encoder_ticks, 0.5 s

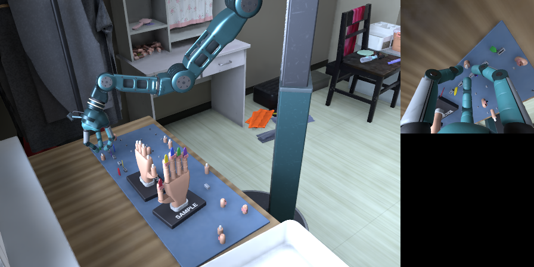R joints -28 38 66 21 -69 146, 557 296 66, 0 0 -100, -50 -87 0, 20, tips 0 -18 153, 16 9 153, -16 9 152. Torso joints 683. Base. Camera -41 1267 783, 19 -82 -53, -98 -20 -4
1729,2478,2796,2292,1259,3712,20,0,-18,153,16,9,153,-16,9,152,683,0,0,2048

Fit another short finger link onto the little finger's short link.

1729,2479,2734,2302,1316,3688,20,0,-19,153,16,10,153,-15,9,152,683,0,0,2048
